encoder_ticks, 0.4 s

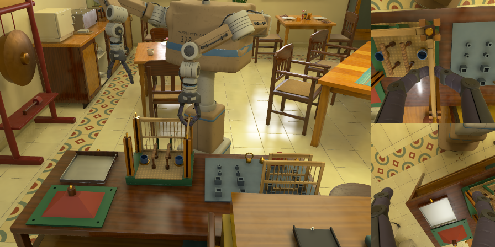R joints 126 41 -128 119 -66 17 73, 345 -305 328, 0 0 -100, 0 100 0, 126, tips 0 -74 146, 0 74 147. L joints 102 6 -124 82 -58 14 104, 435 136 229, 4 -1 -100, -44 90 -2, 2, tips 0 7 145, 0 -11 146. Torso joints 735. Base. Camera 1468 713 854, -77 -44 -47, -49 87 -1
3480,2514,591,3407,1293,2238,2878,126,0,-74,146,0,74,147,3213,2116,633,2986,1392,2207,3227,2,0,7,145,0,-11,146,735,0,0,2048

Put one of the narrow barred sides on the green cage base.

3480,2514,591,3407,1293,2238,2878,126,0,-74,146,0,74,147,3192,2113,627,2980,1402,2189,3225,0,0,-12,135,0,20,129,735,0,0,2048
